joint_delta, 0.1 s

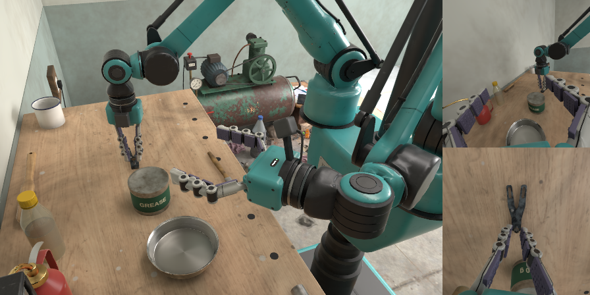R joints 7 43 132 0 90 -79, 617 -246 47, 0 0 -100, -95 30 0, 19. L joints 23 19 152 86 75 94, 532 120 291, 61 -79 -7, -79 -62 5, 116. Torso joints 197. Camera 649 543 619, -28 -76 -59, -94 35 1

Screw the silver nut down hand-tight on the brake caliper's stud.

R501501500501502147500
